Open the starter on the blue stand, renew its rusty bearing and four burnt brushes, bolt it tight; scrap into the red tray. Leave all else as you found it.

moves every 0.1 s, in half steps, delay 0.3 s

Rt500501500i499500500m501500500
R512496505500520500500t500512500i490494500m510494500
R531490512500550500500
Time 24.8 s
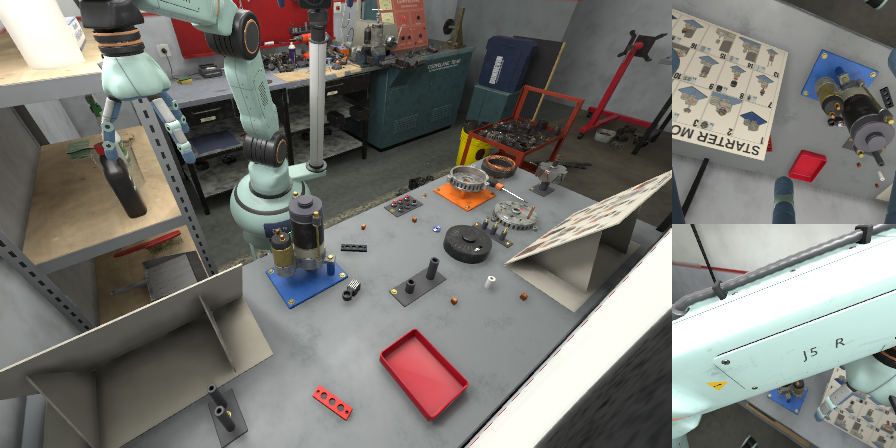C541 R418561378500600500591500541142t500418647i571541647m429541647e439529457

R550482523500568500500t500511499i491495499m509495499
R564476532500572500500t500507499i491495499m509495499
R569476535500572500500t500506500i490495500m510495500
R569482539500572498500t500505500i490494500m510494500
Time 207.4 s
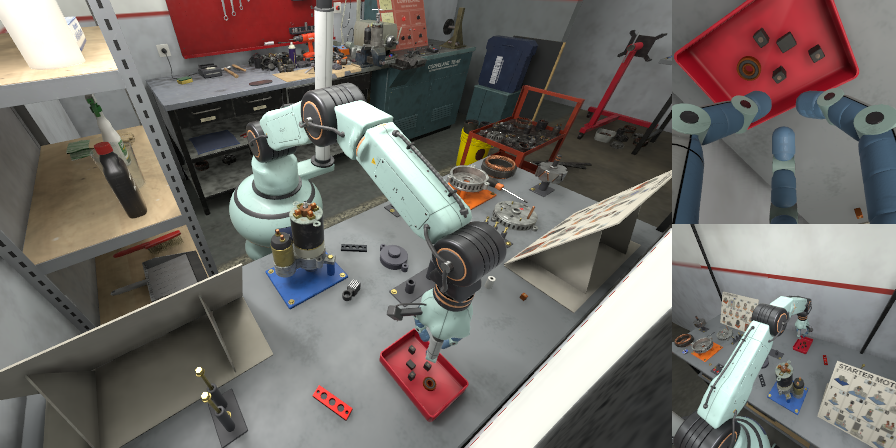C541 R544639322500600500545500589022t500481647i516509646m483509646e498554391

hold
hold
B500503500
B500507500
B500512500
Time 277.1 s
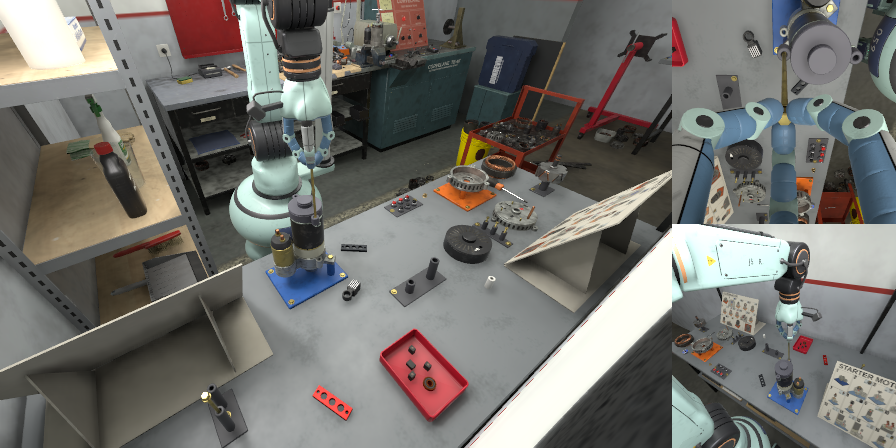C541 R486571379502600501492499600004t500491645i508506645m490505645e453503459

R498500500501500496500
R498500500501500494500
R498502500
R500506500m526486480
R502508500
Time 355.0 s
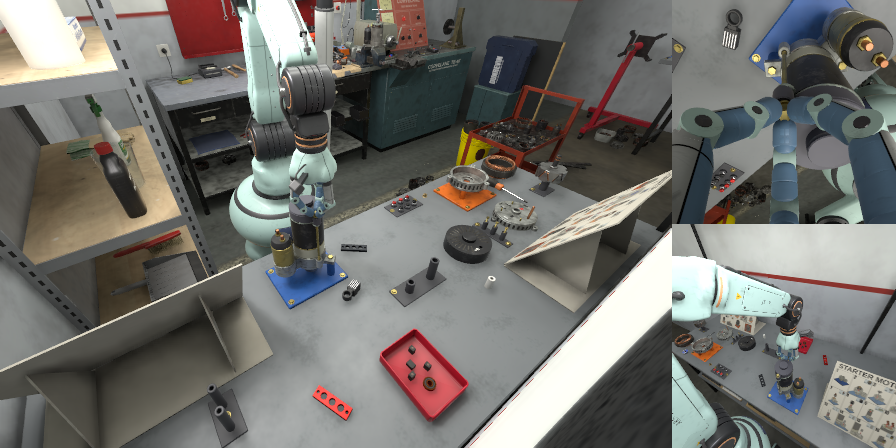C541 R487602379500600500437500578006t500489646i509506646m491506646e456503452

Rt500505497i492496496m508494495
Rt500502499i497499499m503498499
Rt500499500i501501500m499501500
Rt500497500i503502500m497502500
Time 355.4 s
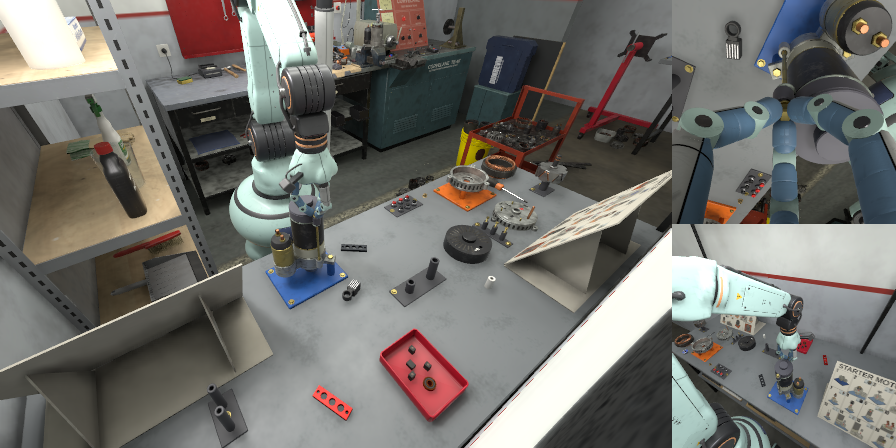C541 R487602379500600500446500584006t500490646i509506646m490506646e456503452

Rt500495500i504502500m497502500
hold
Rt500498500m498501500
hold
R500500502500492500500i502501500
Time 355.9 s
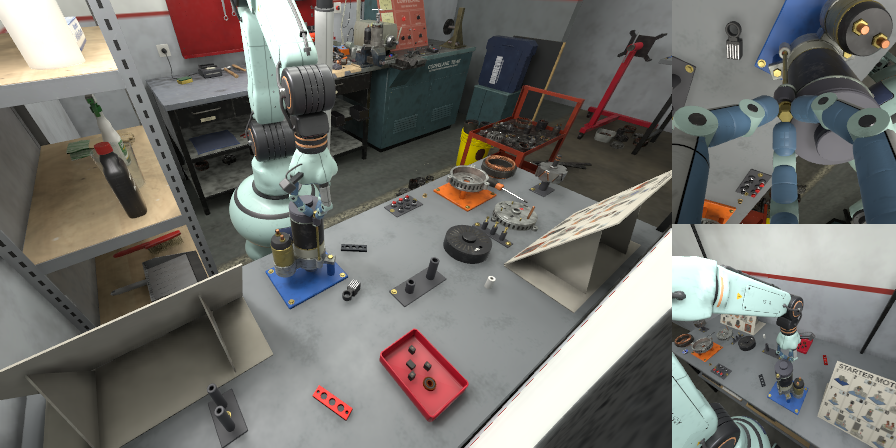C541 R487602379500600500446500584013t500486646i512508646m488508647e456503452

R500500500500452500500
R500500500500408500500
R498498500500388500500i500499500m500502500
R498498500500386500500i499499500m500502500
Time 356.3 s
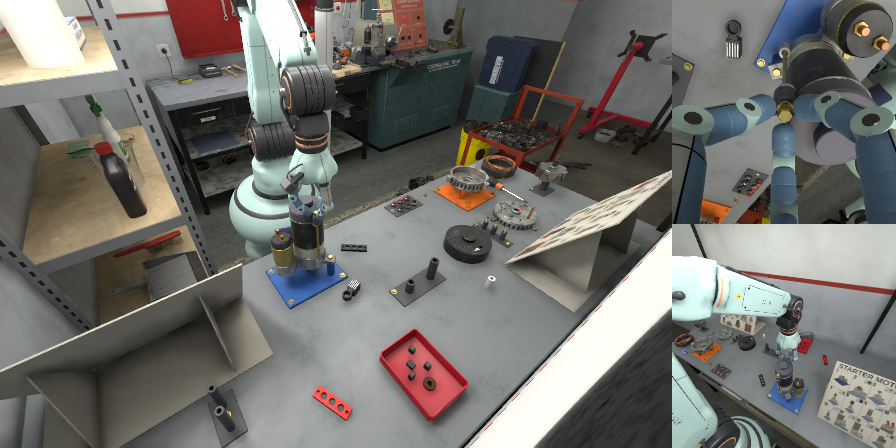C541 R487602379500600500440500580015t500485646i514509646m486507646e456503452

R500498500500384500500t500499500m499501500
R500498500500384500500i500500501
R500498500500386500500m498502501
R500500500500386500500i501500500
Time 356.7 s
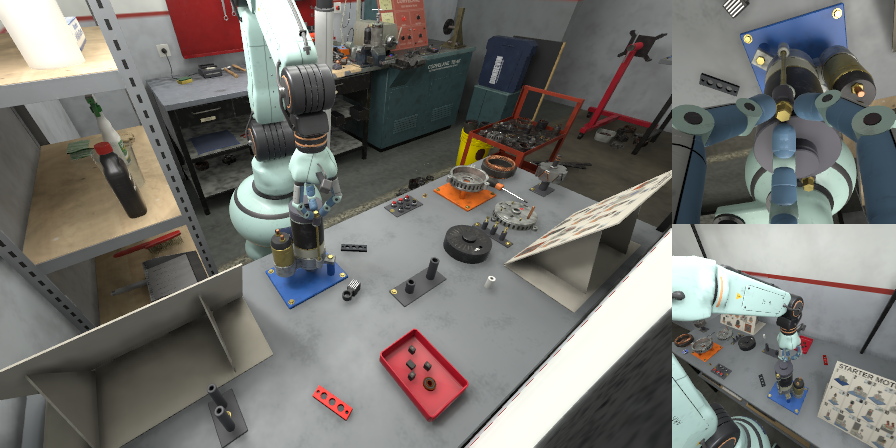C541 R487601379500600500400500510015t500485646i514509646m487507646e456503452

R500500500500386500500t500499501
R500500500500386500500
R500500500500386500500
R500500500500384500500
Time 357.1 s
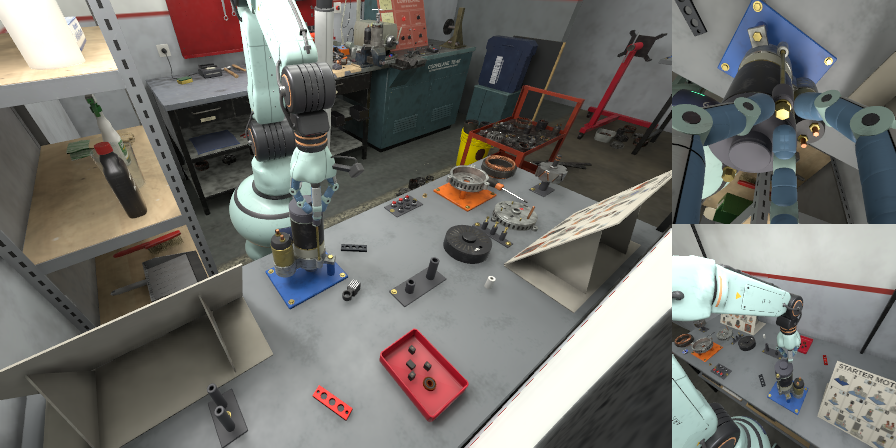C541 R487601379500600500429500430018t500484646i514509647m485509647e456503452

R500500500500386500500
R500500500500382500500
R500500500500384500500
R500500500500384500500
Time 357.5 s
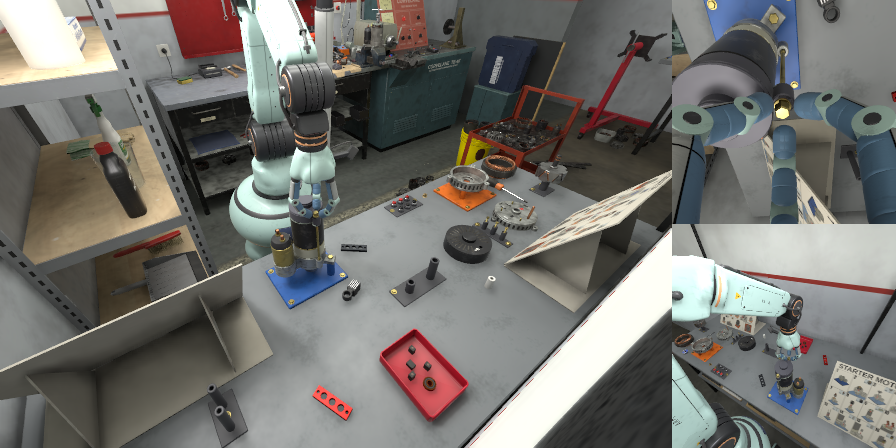C541 R487601379500600500507500400019t500483647i515508646m485509647e456503453

R500500500500384502500
R500500500500386502500
R500500500502386500500
R500500500502384500500
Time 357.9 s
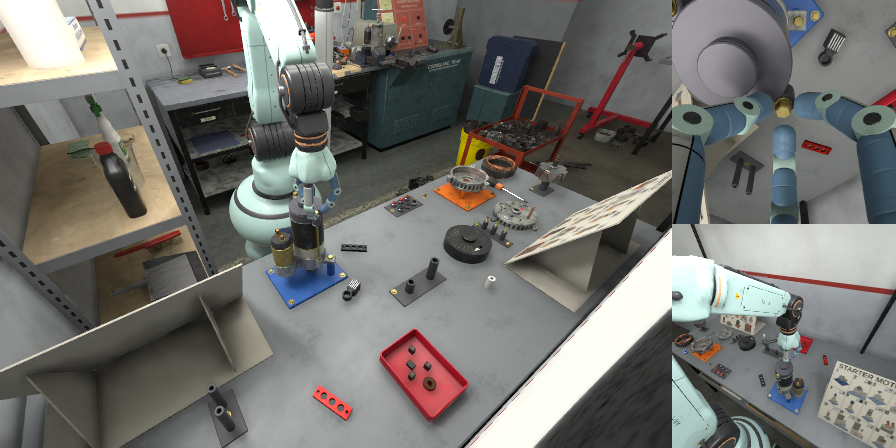C541 R487601379500600500581499442019t500483647i515508646m485509647e456503453

R500502500500386500500
R500502500498384500500
R500504500500384500500
R500504500500392500500
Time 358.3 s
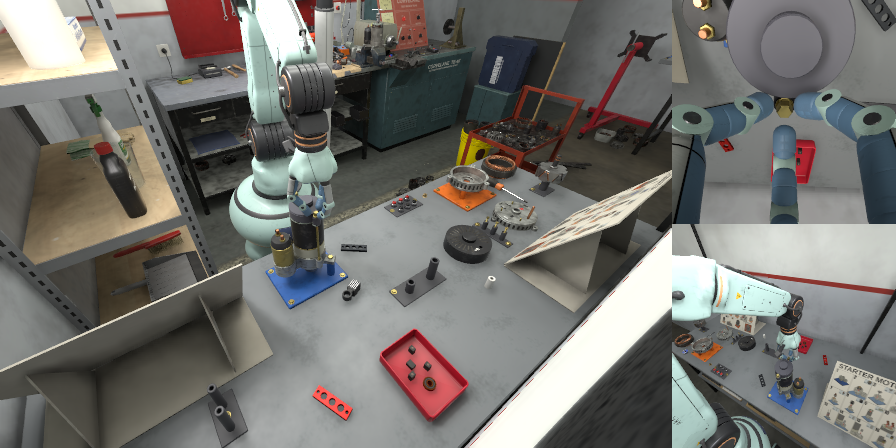C541 R487601379500600500597500525019t500483647i515508646m485509647e456503452

R500502500500434500500
R498502501500476500500i504499501
Ri505499502
hold
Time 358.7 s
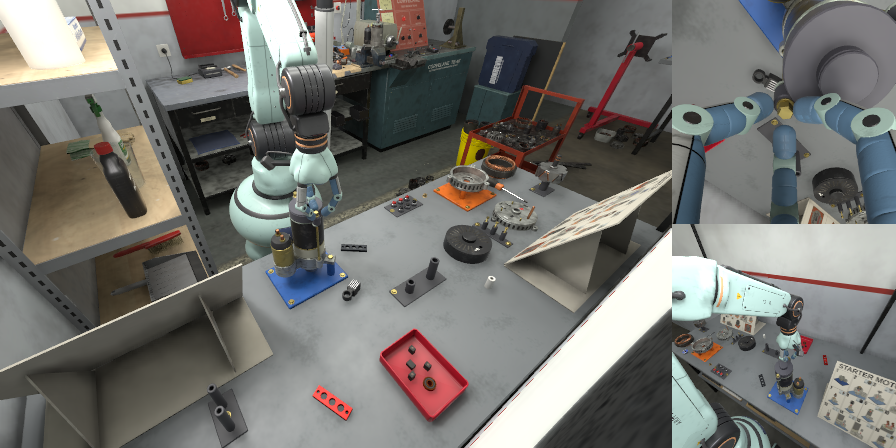C541 R487602379500600500550500587017t500483647i512509645m485509647e456503452

Rt500505500i501498502m504497500
Ri499498501
Rt500505500i498498501m505497500
Rt500505500i502501501m505497500
Rt500505500m505497500
